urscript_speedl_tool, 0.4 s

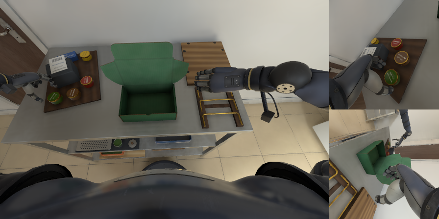R 167 397 314, -9 74 66, -99 0 -14, 68, tips 15 5 124, 21 88 125, 4 88 125, -12 89 122, -28 91 109. L -539 508 357, 0 100 0, -29 0 -96, 71, tips 15 -4 124, 24 -90 126, 6 -90 125, -10 -40 67, -22 -39 60. Base. Head -1 62. Camera 590, 0 89 46, 100 0 0

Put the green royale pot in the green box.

speedl(in_tool([0.000, 0.000, 0.000, 0.00, 0.00, 0.00]), a=5) # right
rq_move(74) # right
set_thumb([0.000, 0.000, 0.000]) # right
set_index([0.000, 0.000, 0.000]) # right
set_middle([0.000, 0.000, 0.000]) # right
set_ring([0.000, 0.000, 0.000]) # right
set_little([0.000, 0.000, 0.000]) # right
speedl(in_tool([0.002, -0.001, 0.097, 0.00, 0.00, 0.00]), a=5) # left
rq_move(79) # left
set_thumb([0.000, -0.012, 0.000]) # left
set_index([0.000, 0.008, 0.000]) # left
set_middle([0.000, 0.010, 0.000]) # left
set_ring([0.000, 0.000, 0.000]) # left
set_little([0.000, 0.000, 0.000]) # left
set_base([0.000, 0.000, 0.000])
set_head([0.00, 0.00])
